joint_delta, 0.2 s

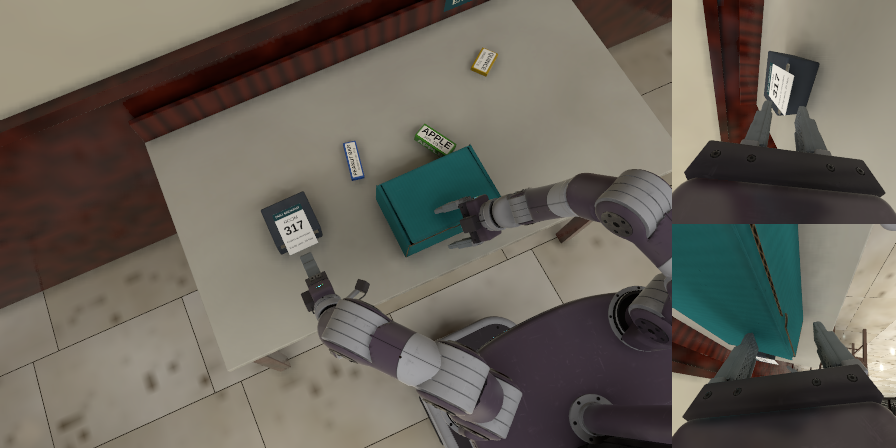R joints -20 10 54 97 -65 -25 -5, 420 30 882, 31 51 -80, -94 4 -34, 78. L joints 39 31 47 101 -40 -65 90, 481 364 877, 91 -1 -42, -42 0 -91, 34. Torso joints 686. Base. Camera 148 373 2119, 30 -8 -95, -42 -91 -6

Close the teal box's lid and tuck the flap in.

R513498501508494489495499 L500500501500500499498500 B500500500
